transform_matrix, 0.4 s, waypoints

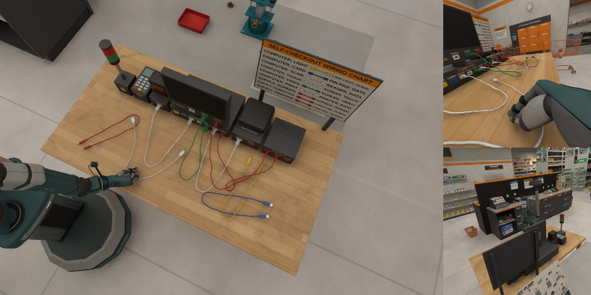R 394 396 864, 0 77 -64, 100 0 0, 0, tips 13 43 122, 22 47 124, 6 44 69. Base. Camera 901 252 2088, -15 31 -94, 91 42 0
matrix: -0.005 1.000 -0.001 0.394 0.638 0.003 0.770 0.396 0.770 0.003 -0.638 0.864; gripper: 0.000; thumb: 0.013 0.043 0.122; index: 0.022 0.047 0.124; middle: 0.006 0.044 0.069
base: 0.000 0.000 0.000

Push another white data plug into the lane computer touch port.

matrix: 0.051 0.997 0.061 0.442 0.640 -0.079 0.764 0.382 0.767 0.000 -0.642 0.862; thumb: 0.013 0.048 0.120; index: 0.021 0.046 0.124; middle: 0.006 0.044 0.065
